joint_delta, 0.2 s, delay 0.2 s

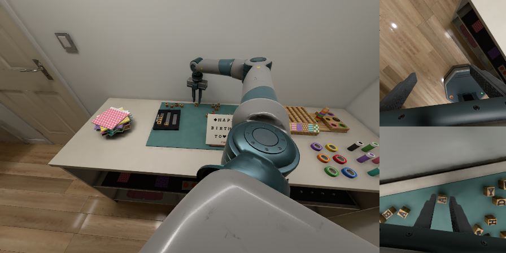R joints 88 80 -99 75 -92 78 -106, 506 -742 52, 1 -7 -100, -98 -20 0, 32. L joints 106 42 -91 104 -76 97 -117, 579 218 263, 0 0 -100, 0 -100 0, 128. Torso joints 665. Base. Head -55 46. Camera 101 -68 591, 40 -57 -72, -82 -57 0

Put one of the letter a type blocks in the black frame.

R478495495495501472510487 B500500500
